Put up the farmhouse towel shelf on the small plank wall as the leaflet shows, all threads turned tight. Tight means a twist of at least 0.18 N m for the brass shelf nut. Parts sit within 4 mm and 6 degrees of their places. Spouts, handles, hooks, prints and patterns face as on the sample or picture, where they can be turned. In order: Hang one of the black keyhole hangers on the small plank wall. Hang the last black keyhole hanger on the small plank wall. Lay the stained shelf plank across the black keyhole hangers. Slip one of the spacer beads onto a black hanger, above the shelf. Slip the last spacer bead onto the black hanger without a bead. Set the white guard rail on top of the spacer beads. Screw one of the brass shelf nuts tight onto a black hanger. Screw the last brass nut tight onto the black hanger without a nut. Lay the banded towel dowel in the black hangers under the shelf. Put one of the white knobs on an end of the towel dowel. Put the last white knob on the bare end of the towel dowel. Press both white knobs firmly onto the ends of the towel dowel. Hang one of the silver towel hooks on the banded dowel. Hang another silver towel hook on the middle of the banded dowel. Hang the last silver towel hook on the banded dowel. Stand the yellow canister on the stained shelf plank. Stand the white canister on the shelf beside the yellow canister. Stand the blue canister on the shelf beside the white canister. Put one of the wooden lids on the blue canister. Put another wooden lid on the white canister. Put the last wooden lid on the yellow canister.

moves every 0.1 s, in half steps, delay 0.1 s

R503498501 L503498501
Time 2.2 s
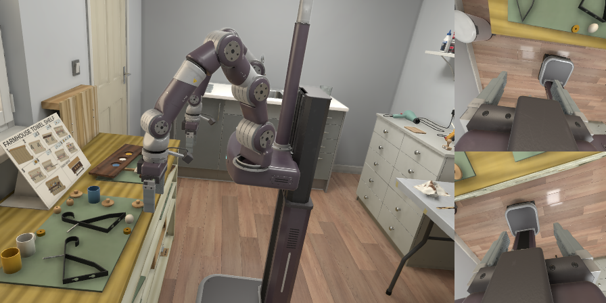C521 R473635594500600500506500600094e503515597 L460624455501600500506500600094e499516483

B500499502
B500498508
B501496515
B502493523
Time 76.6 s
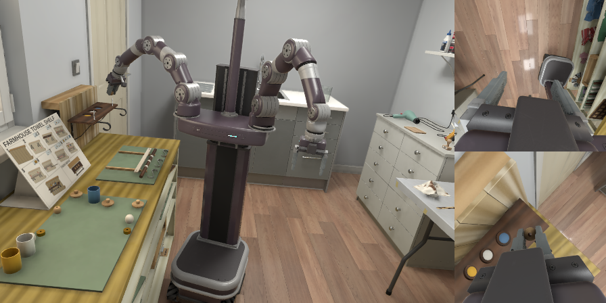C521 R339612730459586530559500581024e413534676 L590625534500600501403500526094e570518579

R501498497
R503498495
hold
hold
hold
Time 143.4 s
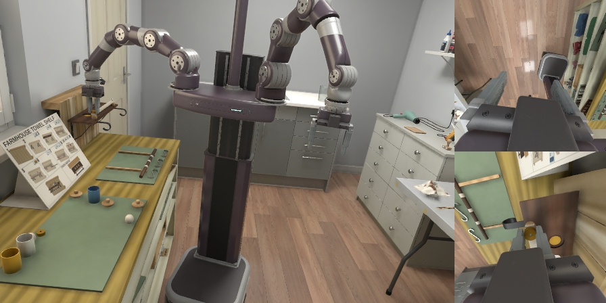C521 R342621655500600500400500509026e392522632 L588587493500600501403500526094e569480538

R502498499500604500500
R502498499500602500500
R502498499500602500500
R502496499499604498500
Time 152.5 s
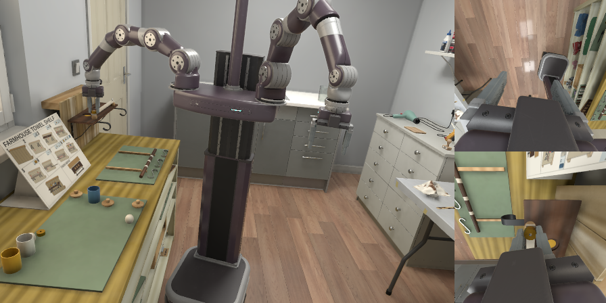C521 R342621655499600500400499490026e392522632 L588587493500600501403500526094e569480538

R500498500499602498500
R502498499500604500500
R502498499500604500500
R499498498500604500500
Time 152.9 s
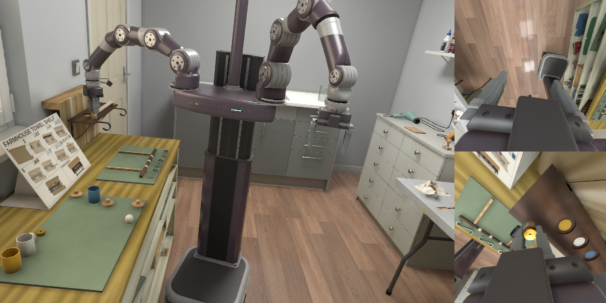C521 R342621655500600500423500563026e392523632 L588587493500600501403500526094e569480538

R499498498500604500500
R500498500500604500500
R500498500500602500500
R500498500500602500500
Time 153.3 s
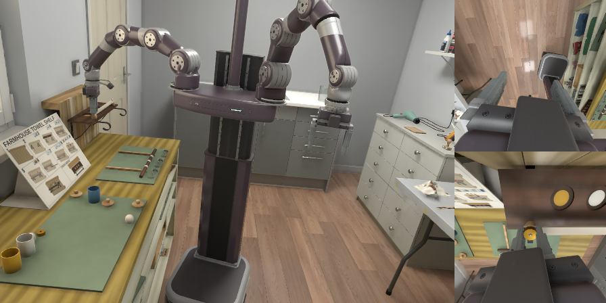C521 R342621655500600500490500600026e392523632 L588587493500600501403500526094e569480538

R500498500500604500500
R500498500502604499500
R502498499502604499500
R502498499501604502500
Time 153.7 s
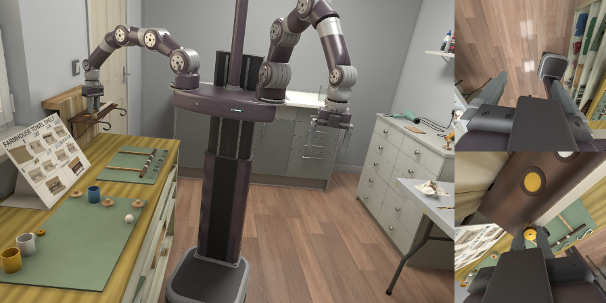C521 R342621655500600500564500577026e392523632 L588587493500600501403500526094e569480538

R502498499501602502500
R502498499500602500500
R502498499500602500500
R502498499500602500500
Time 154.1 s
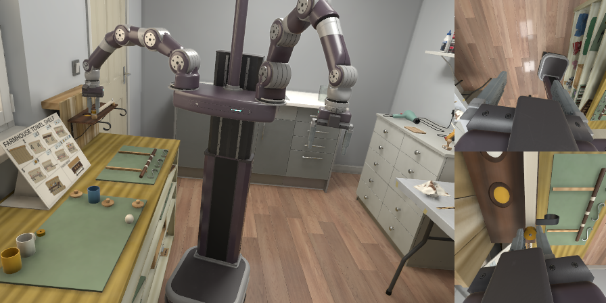C521 R342621655500600500600500510026e392523632 L588587493500600501403500526094e569480538

R502498499500604500500
R502498499499604498500
R502498499499604498500
R502496499502602499500
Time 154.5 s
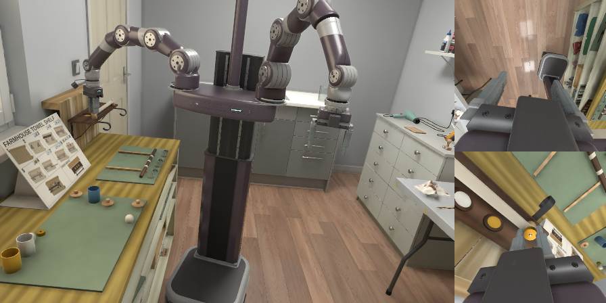C521 R342621655500600499577500436026e392523632 L588587493500600501403500526094e569480538

R502496499502602499500
R502496499500596500500
R502496499500572500500
R502496499500548500500
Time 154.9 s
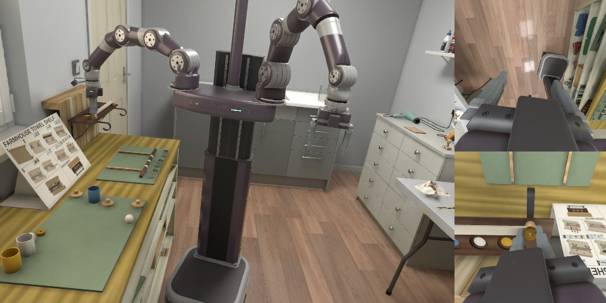C521 R342621655500600500515500401026e392523632 L588587493500600501403500526094e569480538

R502496499500536500500
R502496499500534500500
R502496499500534500500
R502496499502530499500
